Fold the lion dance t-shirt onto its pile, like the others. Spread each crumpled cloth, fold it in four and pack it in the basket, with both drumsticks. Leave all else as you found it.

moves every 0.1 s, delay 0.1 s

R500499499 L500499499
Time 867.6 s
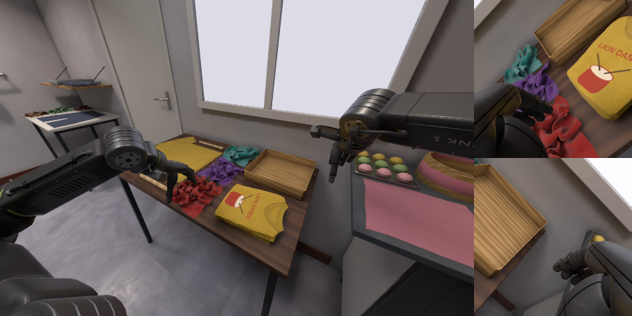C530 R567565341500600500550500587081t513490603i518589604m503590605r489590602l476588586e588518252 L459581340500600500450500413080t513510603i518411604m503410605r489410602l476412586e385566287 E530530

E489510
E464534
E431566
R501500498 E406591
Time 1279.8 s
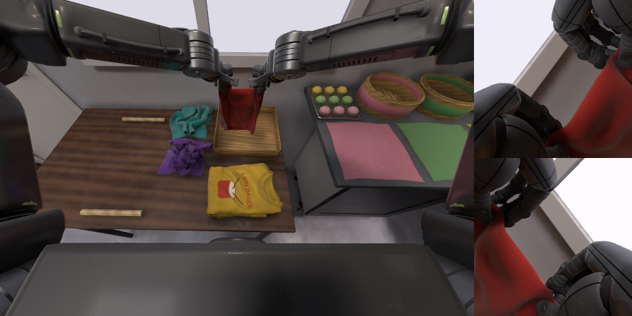C558 R517582362501598517470484594000t515534603i518547605m504546604r489543602l477543592e584516295 L491583363500598517465516408001t513467603i519454605m503453604r490459602l477458592e419519300 E500558

hold
hold
hold
hold
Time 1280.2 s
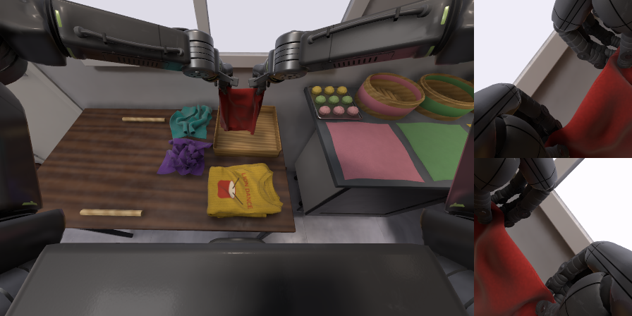C558 R517582362501598517470484594000t515534603i518547605m504546604r489543602l477543592e584516295 L491583363500598517465516408001t513467603i519454605m503453604r490459602l477458592e419519300 E500558

hold
hold
hold
hold
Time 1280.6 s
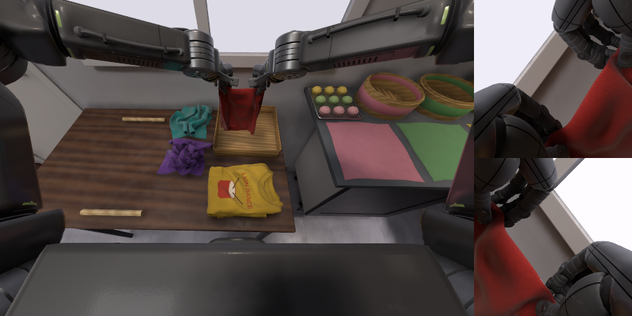C558 R517582362501598517470484594000t515534603i518547605m504546604r489543602l477543592e584516295 L491583363500598517465516408001t513467603i519454605m503453604r490459602l477458592e419519300 E500558

hold
hold
hold
hold
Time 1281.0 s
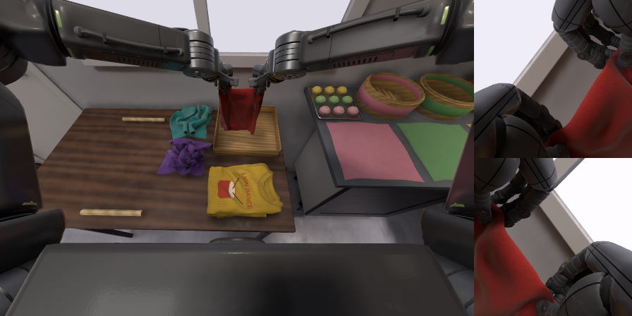C558 R517582362501598517470484594000t515534603i518547605m504546604r489543602l477543592e584516295 L491583363500598517465516408001t513467603i519454605m503453604r490459602l477458592e419519300 E500558

R502500505501500500500 L502500505501500500500
R505500512503500500500 L505500512503500500500
R508502520504500500500 L508502520504500500500
R511504526505500500500 L511503526505500500500
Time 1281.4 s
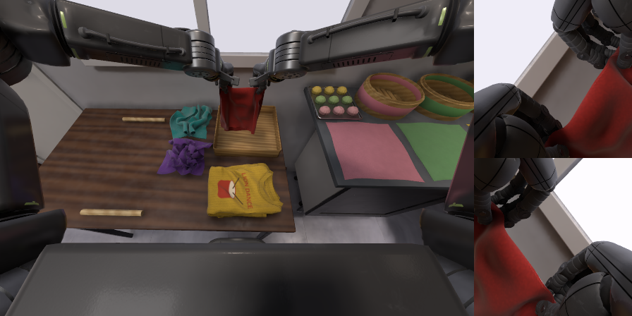C558 R517582365501598519470483594000t515534603i518547605m504546604r489543602l477543592e584517295 L492583366501598519465518408001t513467603i519454605m503453604r490459602l477458592e420520300 E500558

R512507529506499500500 L512506529506500500500
R513509530507499500500e504524509 L513509530507500500500
R514512530508500500500e504527510 L513511530508500500500
R515515530508500500500 L514514529509500500500
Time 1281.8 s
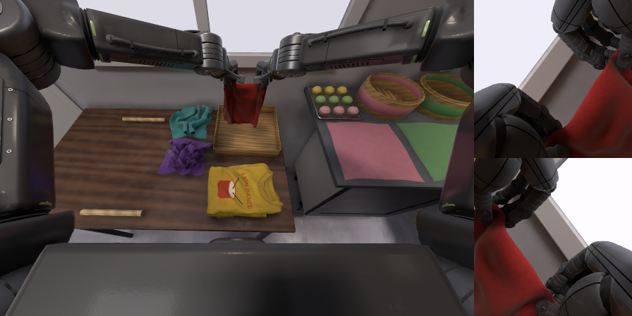C558 R521585373501597524469477592000t515534603i518547605m504546604r489543602l477543592e584521297 L495585374500597524465522409001t513467603i519454605m503453604r490459602l477458592e425523304 E500558

R516520528509500500500 L515520527509500499500
R515525525509500500500 L515525525510500499500e523527513
R515532521509500500500 L515532522510500499500
R513536520509500500500 L514535520510500500500e519541512
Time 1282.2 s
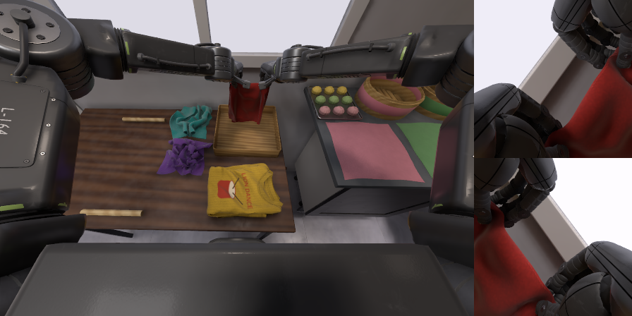C558 R526591382501595532469470590000t515534603i518547605m504546604r489543602l477543592e586529300 L500591383501595532466530411001t513467603i519454606m503453604r490459602l477458592e431530307 E500558

R510535521510500500500 L510535521511500500500e515547511
R506531524512500500500 L505531524512500500500e512546508
R502526527513500500500 L501526527513500499500
R500522529513500500500 L499522529513500499500
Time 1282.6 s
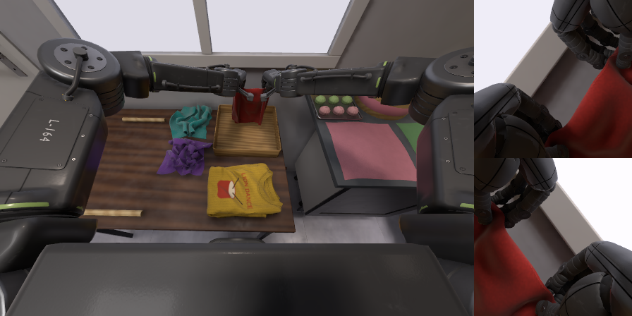C558 R529601390501591542469461587000t515534603i518547605m504546604r489543602l477543592e586540302 L503601391501591542466540415001t513467603i519454606m503453604r490459602l477458592e436542311 E500558

R499519528512500500500 L498519528512500500500
R499518526510500500500 L498518526510500500500
R499516522 L499517522507500500500
R499514518505500500500 L499515518
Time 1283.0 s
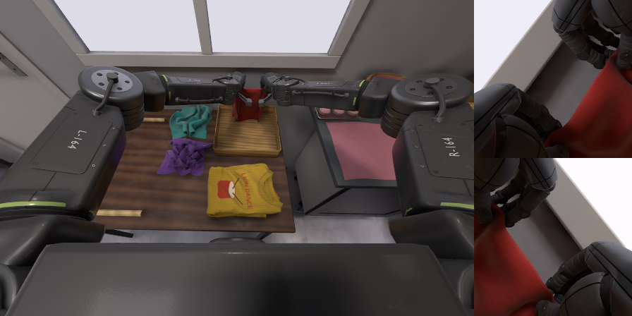C558 R529606398501586551469452582000t515534603i518547605m504546604r489543602l477543592e583552304 L503606399501586551466548419000t513467603i519454606m503453604r490459602l477458592e440552312 E500558

R499510512 L499510512503500500500
hold
hold
hold
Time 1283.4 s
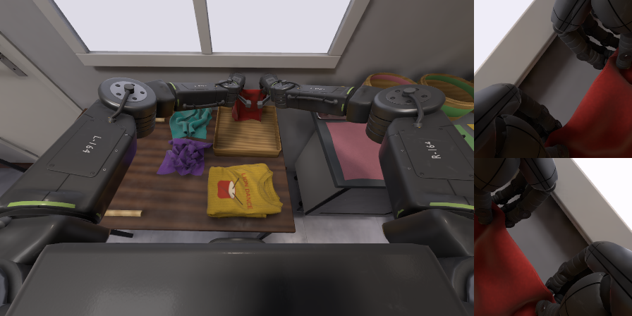C558 R529611403501584554469449580000t515534603i518547605m504546604r489543602l477543592e579557305 L503610404501584554466551421000t513467603i519454606m503453604r490459602l477458592e444558311 E500558

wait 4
L498499499
hold
hold
hold
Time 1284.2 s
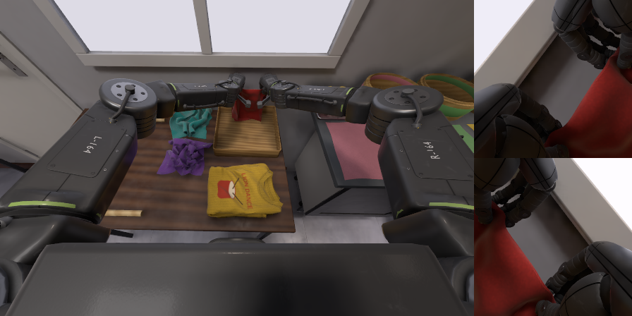C558 R529611403501584554469449580000t515534603i518547605m504546604r489543602l477543592e579558306 L503610404501584554466552422000t513467603i519454606m503453604r490459602l477458592e444558311 E500558

R500499494e500495500 L499500493
R500499489499500499500e503493499 L499500488499500500500
R500500483498500499500 L499501483498500500500
R500500480497500500500 L500501480497500499500
R500502476496500500500 L499503477496500499500
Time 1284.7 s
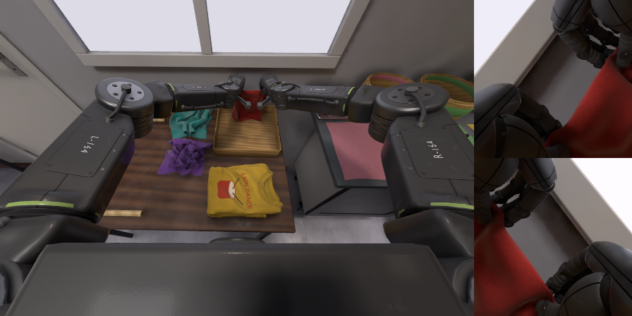C558 R529611402501584554469449580000t515534603i518547605m504546604r489543602l477543592e580556305 L503611402501584554466551421000t513467603i519454606m503453604r490459602l477458592e442557311 E500558

R500503474496500500500 L500503475496500500500e488493499
R500504472495500500500 L500505472495500500500e488492499
R500505471495500500500 L500506470495500500500e489491499
R501507470494500500500 L500508469494500500500e489496499
